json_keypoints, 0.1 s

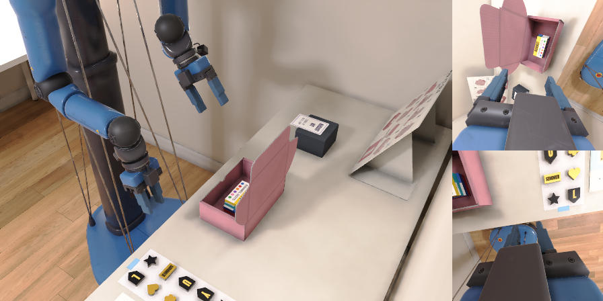R 396 -230 116, 26 2 -97, 9 -100 0, 36. L 396 17 305, 57 5 -82, -82 -7 -57, 80. Base. Camera 1029 -711 937, -48 60 -64, 78 62 0
{"right": {"points": [365.3, -233.0, 232.2, 394.0, -202.6, 116.3, 398.9, -258.2, 116.4]}, "left": {"points": [328.0, 11.4, 403.5, 355.6, 13.7, 276.5, 437.3, 20.9, 333.9]}, "base": [0.0, 0.0, 0.000]}

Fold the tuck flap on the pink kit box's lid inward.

{"right": {"points": [367.6, -230.6, 231.9, 396.0, -200.6, 115.8, 400.8, -256.1, 116.1]}, "left": {"points": [330.7, 14.2, 402.7, 357.9, 16.2, 275.6, 439.8, 23.5, 332.7]}, "base": [1.0, 1.0, 0.000]}
